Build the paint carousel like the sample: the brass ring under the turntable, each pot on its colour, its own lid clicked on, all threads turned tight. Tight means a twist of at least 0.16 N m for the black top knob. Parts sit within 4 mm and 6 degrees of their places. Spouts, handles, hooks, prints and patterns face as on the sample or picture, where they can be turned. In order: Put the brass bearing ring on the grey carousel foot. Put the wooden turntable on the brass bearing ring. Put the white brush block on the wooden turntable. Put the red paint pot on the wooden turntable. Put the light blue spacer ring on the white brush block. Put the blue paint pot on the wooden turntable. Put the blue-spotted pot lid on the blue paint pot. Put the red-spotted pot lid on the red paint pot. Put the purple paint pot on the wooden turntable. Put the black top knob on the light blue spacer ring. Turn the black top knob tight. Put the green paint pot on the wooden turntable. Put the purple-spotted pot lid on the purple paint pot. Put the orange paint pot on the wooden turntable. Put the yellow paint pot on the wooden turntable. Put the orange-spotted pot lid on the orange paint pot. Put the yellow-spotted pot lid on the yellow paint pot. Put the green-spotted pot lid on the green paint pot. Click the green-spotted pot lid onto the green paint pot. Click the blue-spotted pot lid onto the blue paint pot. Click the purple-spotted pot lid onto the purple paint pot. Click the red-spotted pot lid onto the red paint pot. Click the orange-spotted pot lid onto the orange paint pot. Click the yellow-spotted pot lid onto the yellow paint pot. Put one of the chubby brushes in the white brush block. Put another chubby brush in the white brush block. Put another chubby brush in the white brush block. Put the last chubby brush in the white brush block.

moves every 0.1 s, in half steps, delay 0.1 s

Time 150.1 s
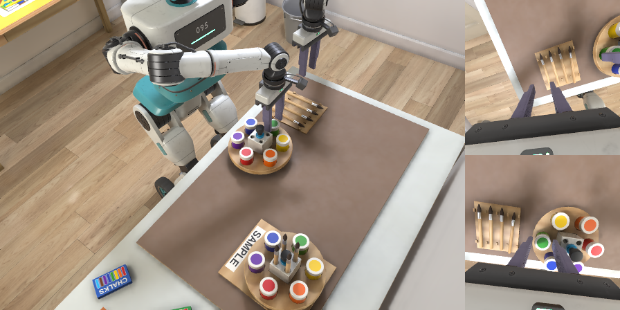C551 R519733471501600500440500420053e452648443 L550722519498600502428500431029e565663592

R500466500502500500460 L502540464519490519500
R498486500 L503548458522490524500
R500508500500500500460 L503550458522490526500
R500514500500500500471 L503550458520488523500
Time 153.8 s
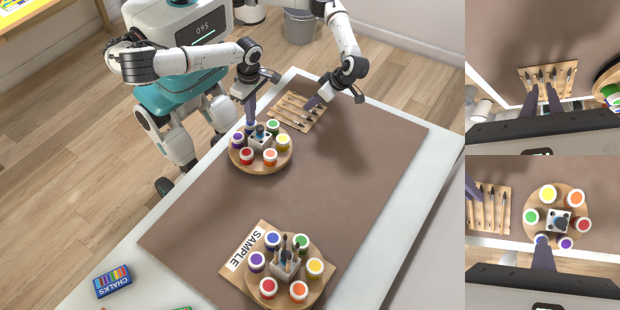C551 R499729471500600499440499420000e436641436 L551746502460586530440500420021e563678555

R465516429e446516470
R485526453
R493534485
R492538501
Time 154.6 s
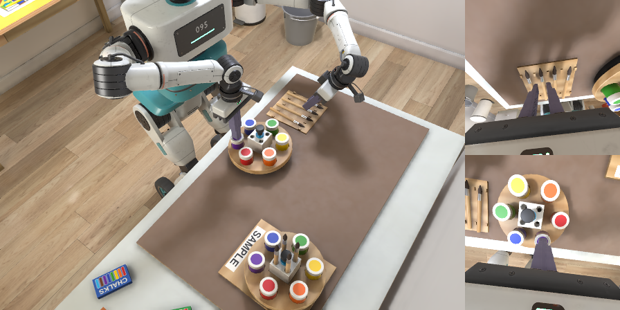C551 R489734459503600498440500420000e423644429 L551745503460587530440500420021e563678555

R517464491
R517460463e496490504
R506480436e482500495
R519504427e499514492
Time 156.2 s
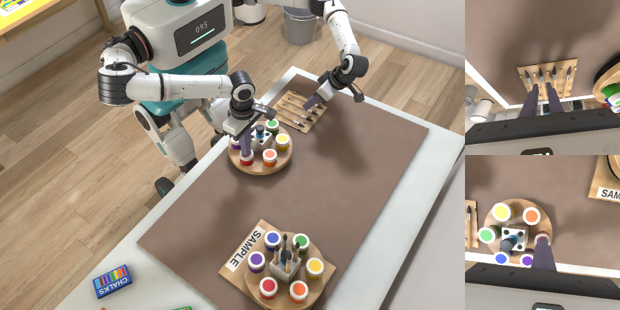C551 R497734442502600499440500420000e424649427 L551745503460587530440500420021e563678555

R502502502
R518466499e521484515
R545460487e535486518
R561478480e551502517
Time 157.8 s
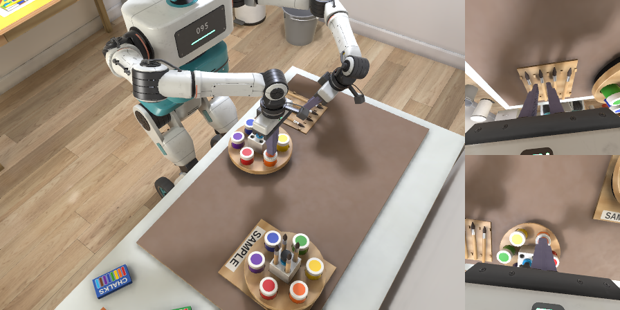C551 R517730441500600500440500420000e442652434 L551746502460586530440500420021e563678555

R546506563
R532518568
R515524545
R505532516
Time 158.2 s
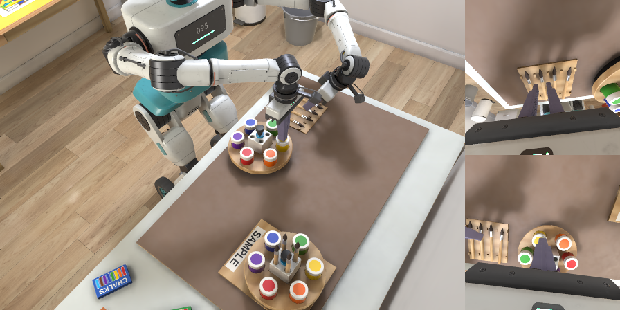C551 R525731454499600499440499420000e452651441 L551746502460587530440500420021e563678555

R496542502
R490546501
R488548501
R490542501
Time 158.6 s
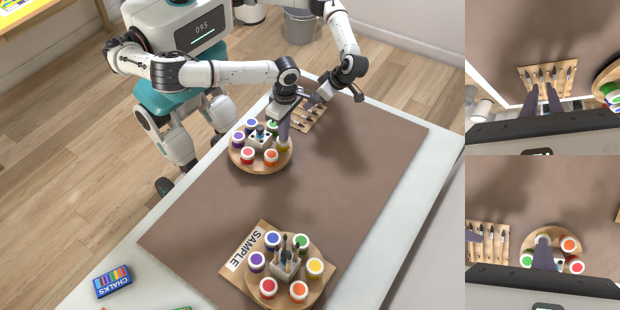C551 R526734455502600499440500420000e453653441 L551745503460587530440500420021e563678555

R494504498
R500464496e501482510
R504440496e497470512
R502438500e495472510
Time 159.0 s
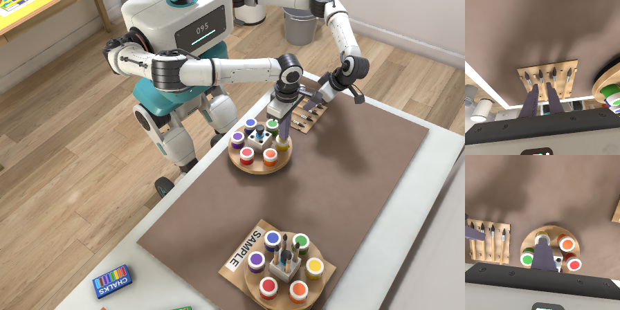C551 R526729455500600500440500420000e453652442 L551746502460586530440500420021e563678555

R500460498
R500478498
R500488500
hold
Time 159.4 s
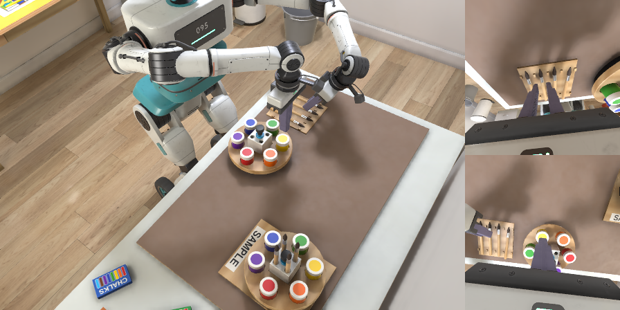C551 R526721455500600500440500420000e452648443 L551746502460586530440500420021e563678555

hold
hold
hold
L500512500
L500524500500498500500
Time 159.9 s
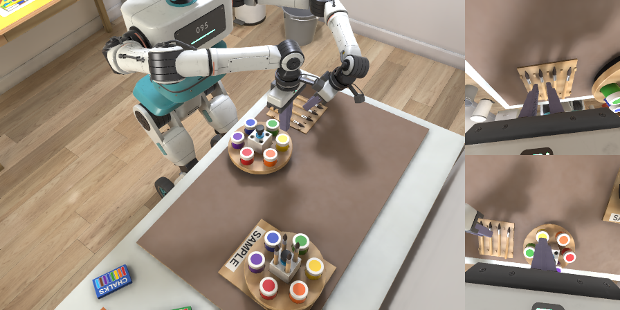C551 R526721455500600500440500420000e452647444 L551746502460587530440500420021e563678555

L500524500
L500518500
L500510500
L500504498
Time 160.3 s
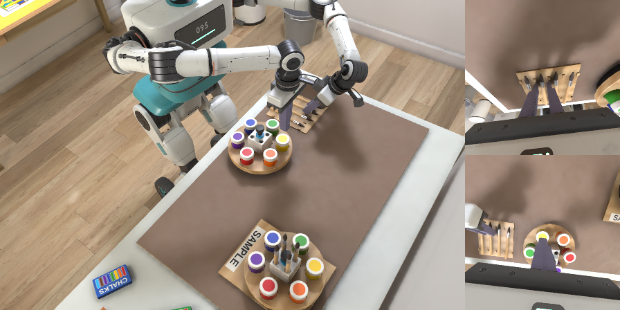C551 R526721455500600500440500420000e452647444 L551750502459586530441500419021e563680555

hold
L500500500500500500478
hold
hold
hold
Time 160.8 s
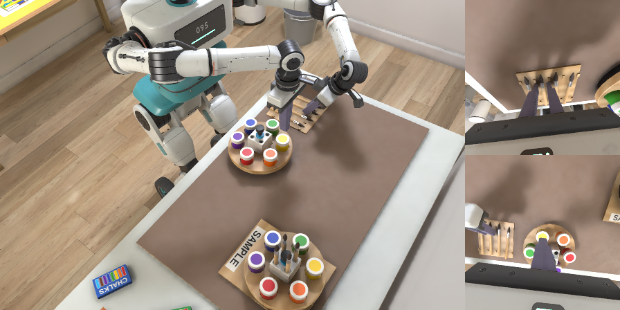C551 R526721455500600500440500420000e452647444 L551751502459586530441500419021e563680555

hold
hold
R492500495500500500540 L500494500498500498500
R479496491500500500540 L500482498498502496500
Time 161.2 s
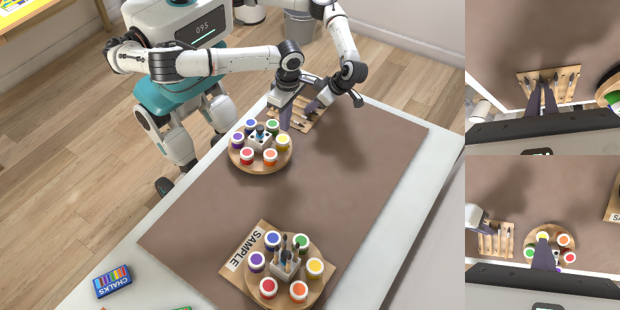C551 R526721455500600500440500420000e452647444 L551751502460586530441500419009e563680555

R455490479500500500540 L500470496493504491500e503468510
R430484469500500500540e432478461 L498464494487508483500e504460524
R412480462500500500540e415474456 L497460490482512477500
R406480460500500500540e408478460 L495458484480514475500
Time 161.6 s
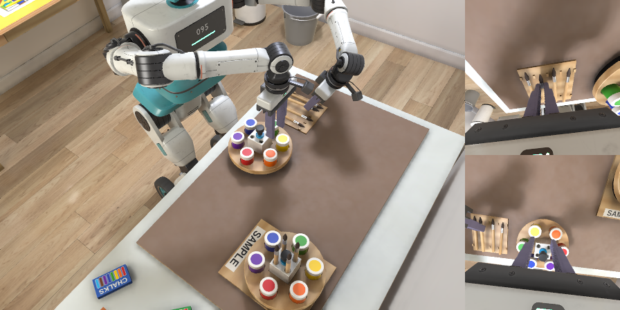C551 R517719450500600499440500420050e443645438 L551745502467591526438500421009e564675558

R403484457e406490466 L491464479480514477500
R405480458e404494471 L488462475478512476500
R404480460e403500475 L484462475476512476500
R404480460e403504481 L482464473476514476500
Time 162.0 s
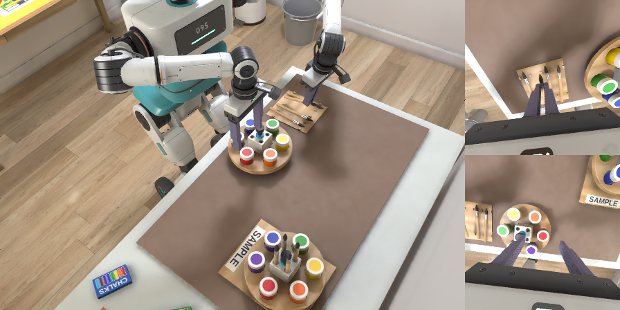C551 R496715441501600499440500420090e421642430 L549736497487598512431500428009e565667563

R403480457e405508488 L482466469475514478500
R405480458502500502500e404514492 L478466466475512478500
R405482458e408520496 L476464466475512480500
R405484458e410526502 L474462464475514480500
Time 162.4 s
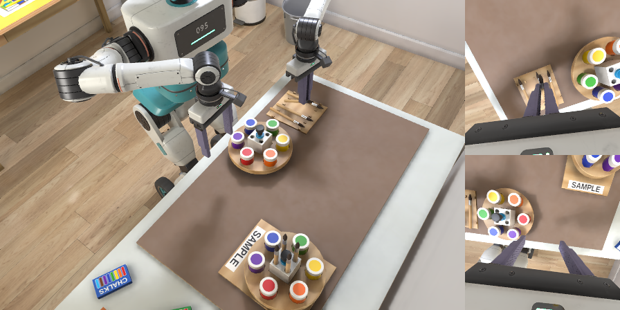C551 R475710432501600500440501420090e399644427 L545728491506600494424500435009e564661566

R412488462e422528505 L474462464473514480500
R426492467 L470460462473514480500
R446500474 L469458460471514482500
R465508484 L467458460471514482500
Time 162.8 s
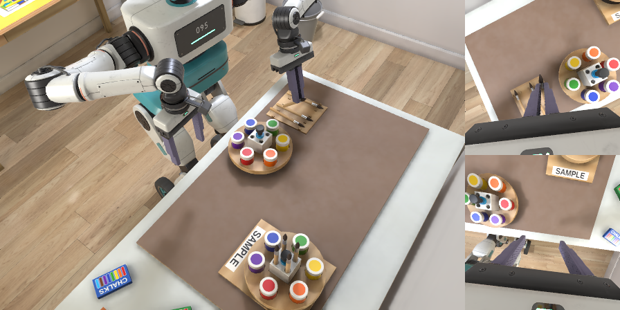C551 R456708424501600500440501420090e381650428 L539720483519594473417500444009e563657566

R483508491 L465454458471514482500
R494504498 L463450455471514484500
L459446453471512486500
R500500500 L455442451469512486500
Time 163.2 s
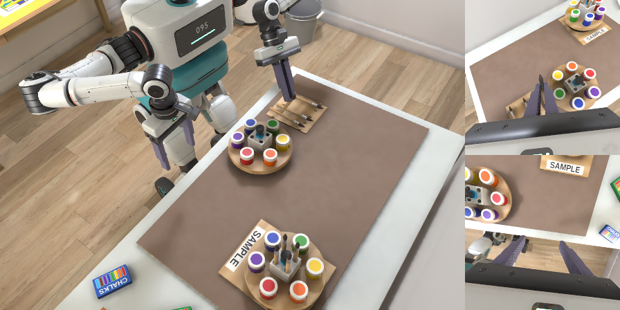C551 R451709422500600500440500420090e376653428 L531710473527583450412500453009e561653564

L449438446469514486500
L444434444471514486500
L440448440471512488500e471476452
L436476438473512490500
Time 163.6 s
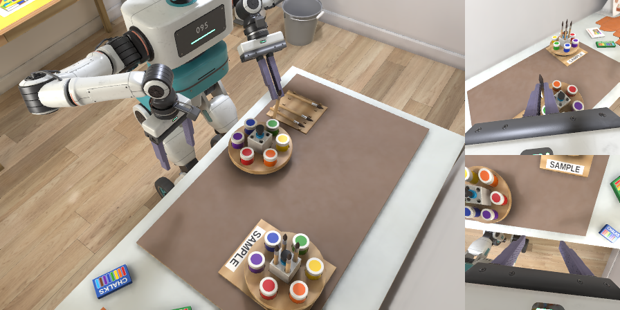C551 R451709422500600500440500420090e377653428 L520696462529566431408500461009e557648557

L447512450478510493500
L470542472484506495500
L489552489490504497500
L496540498
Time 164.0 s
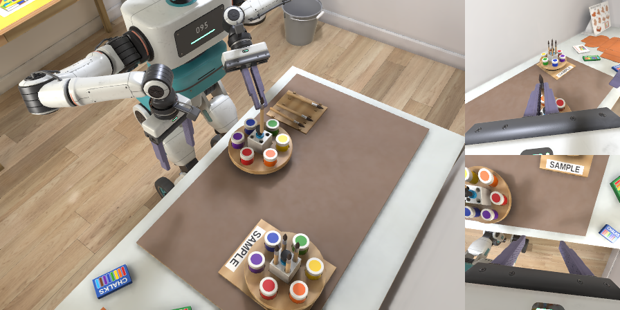C551 R451709422500600500440500420090e377653428 L509697451528552419405500467009e553650545

L500524500500502498500
hold
L500502500500500500500
L500500500
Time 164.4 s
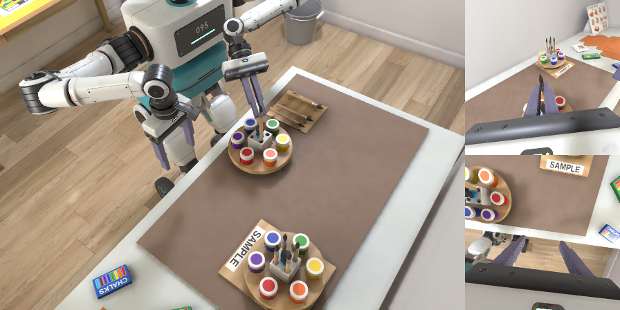C551 R451709422500600500440500420090e377653428 L508703451527550418405501469009e553653544

hold
hold
L500504502
L500508502
L500512500
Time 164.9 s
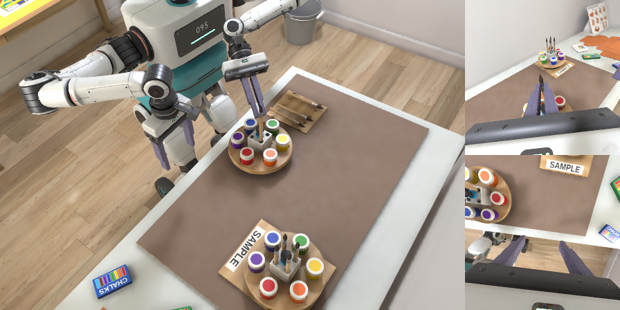C551 R451709422500600500440500420090e377653428 L508704451527550418405500469009e553654543

L500518500
L500530500
L500540500
L500544500
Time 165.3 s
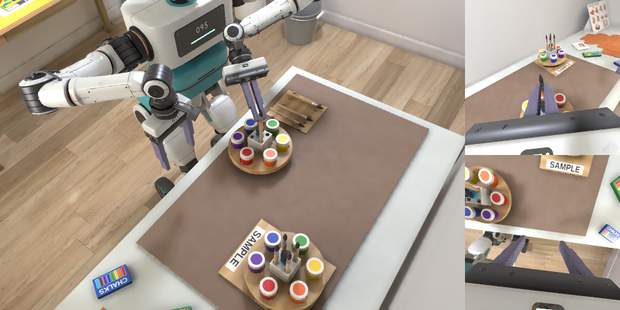C551 R451709422500600500440500420090e377653428 L508709451527550418405500469009e553656542

L500544500
L500534500
L500520500500500500510
L502508500500500500509
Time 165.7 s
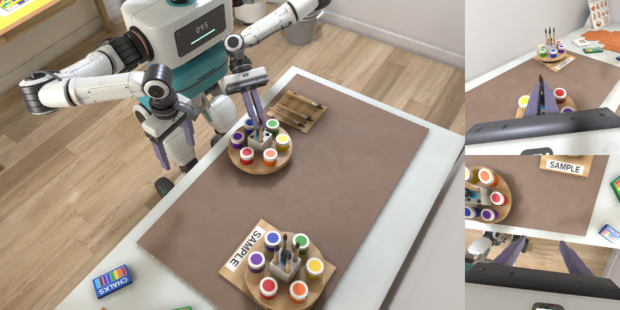C551 R451709422500600500440500420090e377653428 L508717451527550418405500469009e554662540

hold
hold
L498498504
L495490516
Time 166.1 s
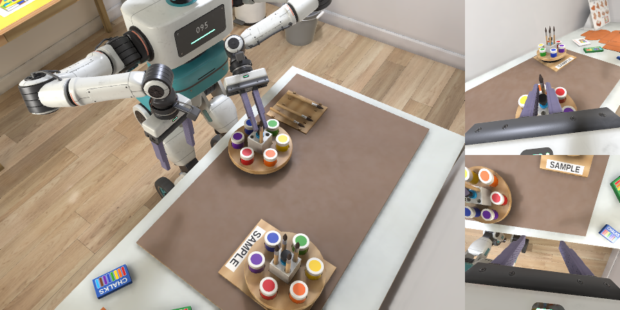C551 R451709422500600500440500420090e377653428 L508718451527550418405500469018e554662540

L494484530502498500500
L503492538510496503500
L517504543520492507500
L531514542527490510500
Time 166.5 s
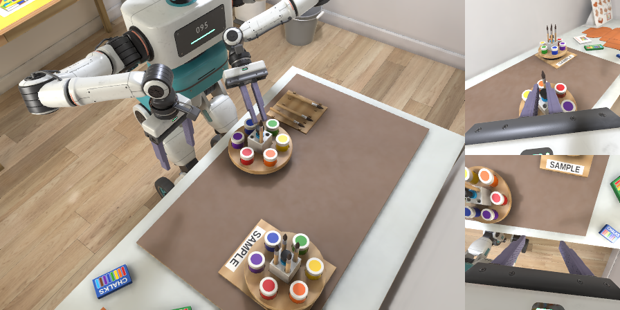C551 R451709422500600500440500420090e377653428 L509716458528554421406500467018e555660542

L537522541533488512500
L541526539533486514500
L541524539533486514500
L541524541533486516500
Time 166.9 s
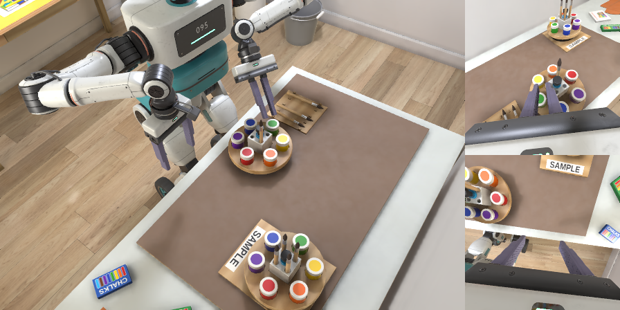C551 R451709422500600500440500420090e377653428 L517720467529574439409500458018e558657550

L537524541531488516503
L537524541531488518500
L537524541533486518500
L537524541531486518500
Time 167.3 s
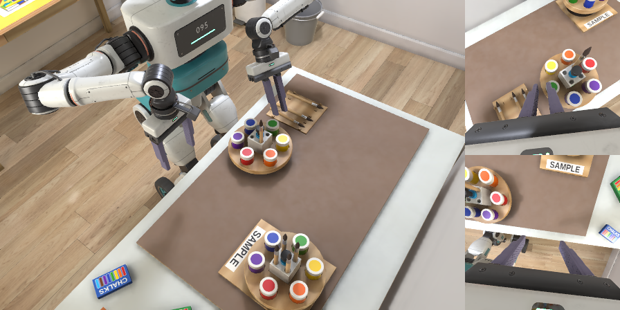C551 R451709422500600500440500420090e377653428 L526725476522589461414500449021e561657556

L537522541531486518500
L537520541529486520500
L536520538529488520500
L535520540529488522500
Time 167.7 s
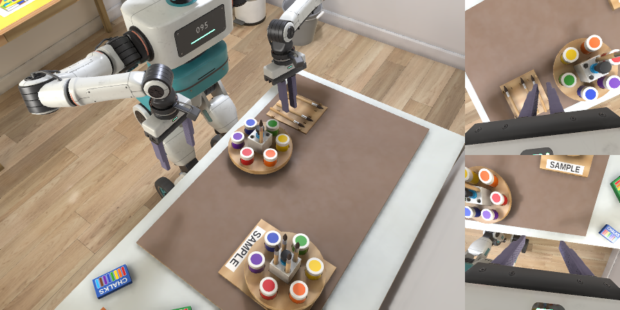C551 R451709422500600500440500420090e377653428 L534730485511598484419500441021e563660560

L535520540529486522500
L536518538527486522500
L534518538527488522500
L534518538526488524500
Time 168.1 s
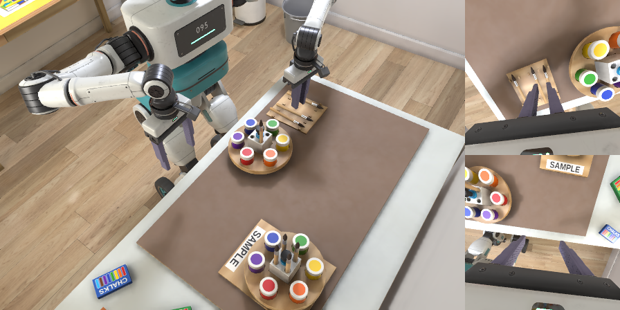C551 R451709422500600500440500420090e377653428 L542734493494600506425500433021e564665562

L534518538526486524500e500514494
L534518538524486524500
L532516536524488526500
L532518534524488526500
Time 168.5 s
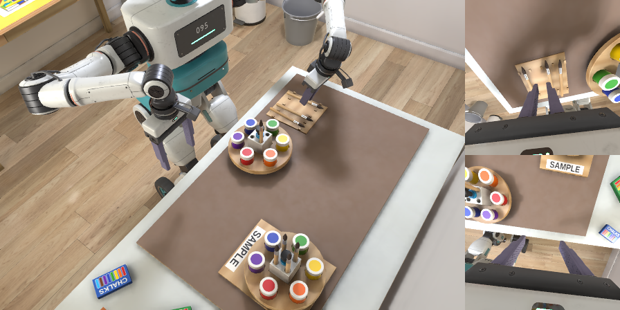C551 R451709422500600500440500420090e377653428 L549738502474594523433500426021e564669561

L532518532522488524500
L526518530519490521500
L520520523515492519500
L511520513509494513500
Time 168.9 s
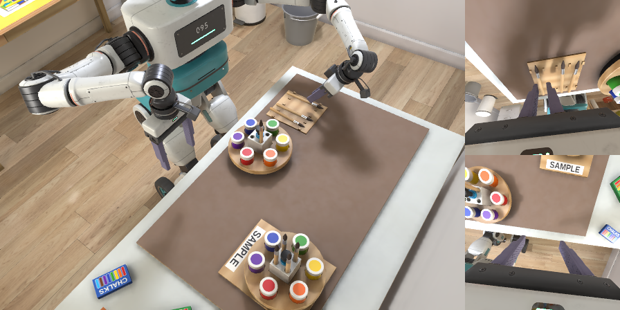C551 R451709422500600500440500420090e377653428 L555742508455582534439500421021e564676557

L506518506506496506500
L502512502
hold
hold
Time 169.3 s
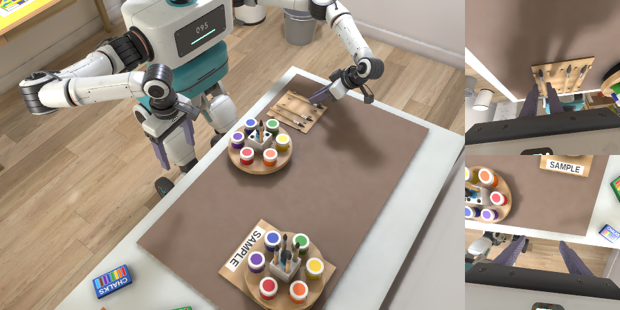C551 R451709422500600500440500420090e377653428 L556745510450579536441500419021e563680554

hold
hold
L500510498
L500520498
L500524498
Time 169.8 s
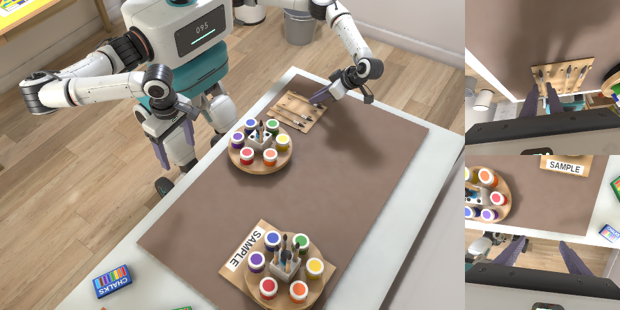C551 R451709422500600500440500420090e377653428 L556746510450579536441500419021e563680554

L500518500
L500510500
L500504500
hold
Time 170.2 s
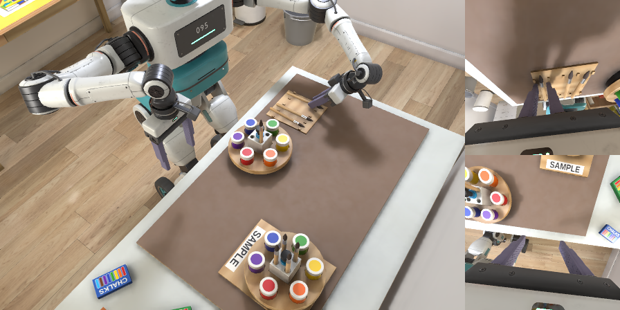C551 R451709422500600500440500420090e377653428 L556750509450579536441500419021e563682553

L500500500500502498479
hold
L500500500500500500500
hold
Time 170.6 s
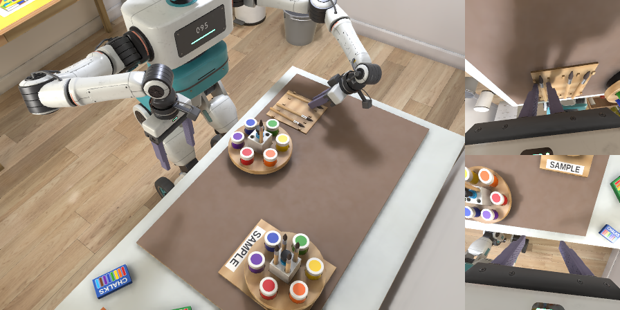C551 R451709422500600500440500420090e377653428 L556750509451579537440500420021e563682553

hold
hold
L498498500
L498484500498500498500
L496470496496502494500
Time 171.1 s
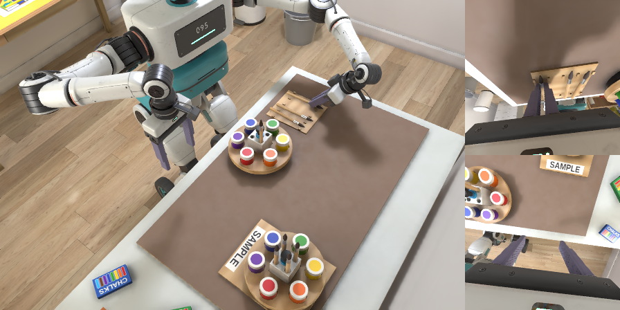C551 R451709422500600500440500420090e377653428 L556750509451579537440500420009e563682553

L483460491489504485500
L465454486482504477500
L455454481478506472500
L451456479478506472500e504452534
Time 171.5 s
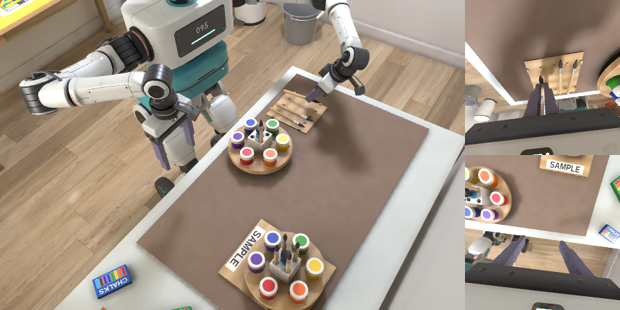C551 R451709422500600500440500420090e377653428 L550740506467590527438501422009e565672562

L452458475476506472500e500454528
L452460473476506472500e497458518
L452460471476508474500
L454460469476508474500
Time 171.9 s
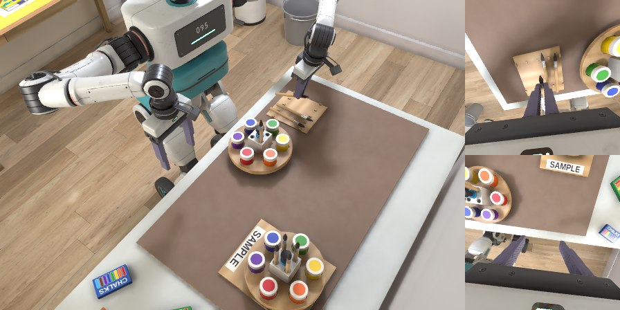C551 R451709422500600500440500420090e377653428 L540732501486598513435500424009e565665566

L456460467476506474500
L458458463476506474500
L461458459476506472500
L463458455474508474500
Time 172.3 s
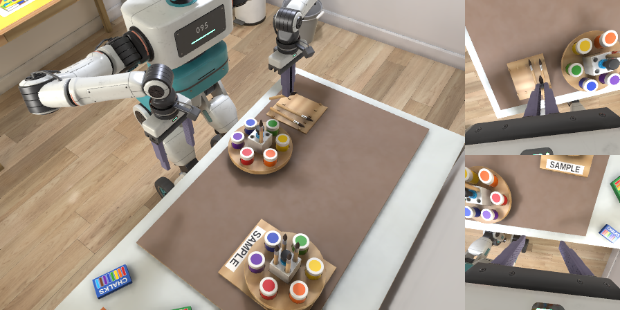C551 R451709422500600500440500420090e377653428 L531722494507600494431500428009e563657564

L465458452474508474500e476456472
L469456450474506474500
L469456448472506474500
L472456444472508476500
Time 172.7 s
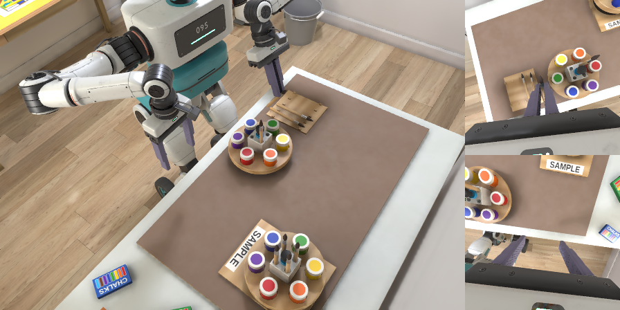C551 R451709422500600500440500420090e377653428 L523713483526593474427501431009e557647557

L474454440472508476500
L474456438472506476500
L474460436472506476500
L474466436472508476500
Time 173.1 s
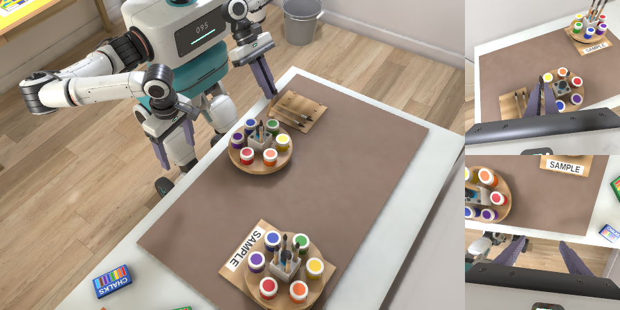C551 R451709422500600500440500420090e377653428 L517703470540579453424500435009e549640549

L478480442475506478500
L483498455479504483500
L492512473487504489500
L497520492494504496500
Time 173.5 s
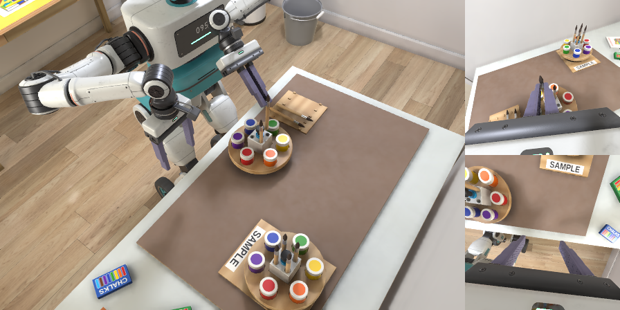C551 R451709422500600500440500420090e377653428 L513700459549563439422501438009e541637540

L500514500
hold
hold
hold
hold
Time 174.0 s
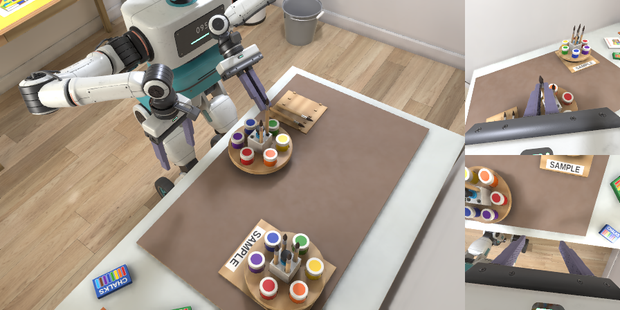C551 R451709422500600500440500420090e377653428 L513703458548562438421500439009e540638538

L502506500500498500500
L502510500e496498498
L502514500498498500500
L500518500
L500530500
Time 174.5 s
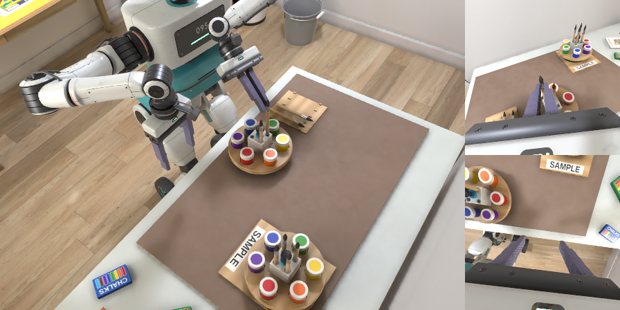C551 R451709422500600500440500420090e377653428 L513705458549561438422500438009e540638537

L500540500
L500544500
L500544500
L500534500
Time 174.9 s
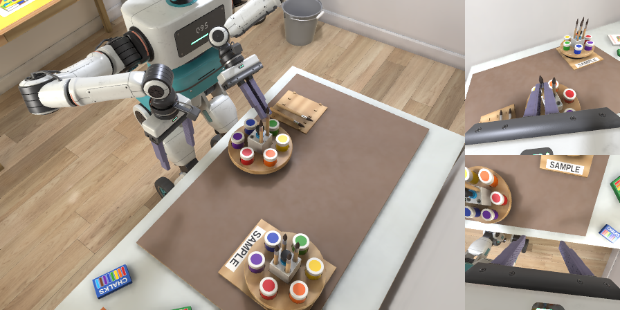C551 R451709422500600500440500420090e377653428 L513713458549561438422500438009e540642534

L500520500500500500510
L500508500500500500509
hold
hold
